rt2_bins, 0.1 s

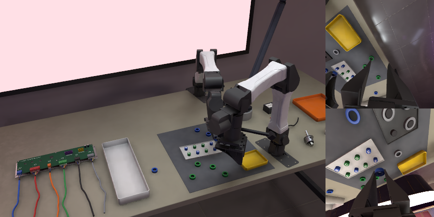R 281 156 927, 6 35 -94, -87 47 12, 24. L 327 369 982, 1 -2 -100, 76 65 0, 44. Camera 982 1032 1766, -39 -76 -53, -88 47 -3

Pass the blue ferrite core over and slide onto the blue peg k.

0 128 128 125 122 121 132 183 128 130 128 129 129 128 106
